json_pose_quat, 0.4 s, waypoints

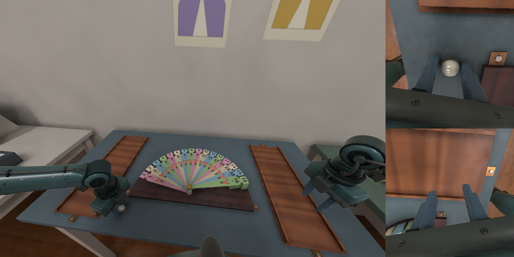R 369 -344 124, 0 0 -100, -96 -29 0, 40. L 320 307 14, 0 0 -100, 98 -21 0, 35. Base. Camera 117 10 537, 82 10 -56, 11 -99 0
{"right": {"position": [0.369, -0.344, 0.124], "rotation": [0.001, 0.804, -0.594, 0.002], "gripper": 0.040}, "left": {"position": [0.320, 0.307, 0.014], "rotation": [0.001, 0.776, 0.630, 0.000], "gripper": 0.035}, "base": [0.000, 0.000, 0.000]}

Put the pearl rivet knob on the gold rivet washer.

{"left": {"gripper": 0.000}}
